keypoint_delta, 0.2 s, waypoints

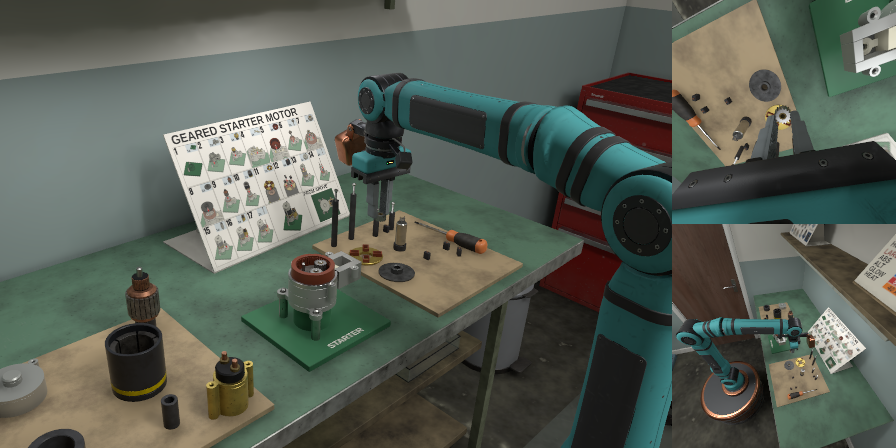R 102 495 1096, 1 100 1, -81 1 -59, 20. Base. Camera 654, 2 44 90, 100 -4 0

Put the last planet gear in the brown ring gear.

R460496454490501495508500504 B500500500
